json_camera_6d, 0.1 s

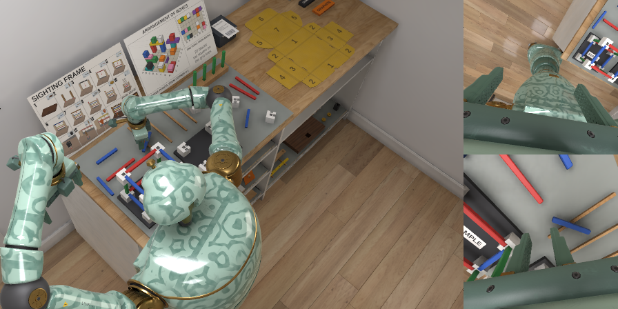R -348 -46 1779, -8 55 83, -38 -79 49, 30. L -416 112 1156, -8 55 83, 45 -72 53, 110. Base. Camera 1612, 9 -55 -83
{"right": {"position": [-0.348, -0.046, 1.779], "rotation": [-0.921, 0.277, -0.275, -0.382, -0.787, 0.485], "gripper": 0.030}, "left": {"position": [-0.416, 0.112, 1.156], "rotation": [-0.889, -0.417, 0.191, 0.451, -0.721, 0.525], "gripper": 0.110}, "base": [0.000, 0.000, 0.000]}

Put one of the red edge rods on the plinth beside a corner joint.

{"right": {"position": [-0.381, -0.025, 1.768], "rotation": [-0.849, 0.394, -0.351, -0.520, -0.738, 0.430], "gripper": 0.030}, "left": {"position": [-0.416, 0.112, 1.156], "rotation": [-0.889, -0.417, 0.191, 0.451, -0.722, 0.524], "gripper": 0.110}, "base": [0.000, 0.000, 0.000]}
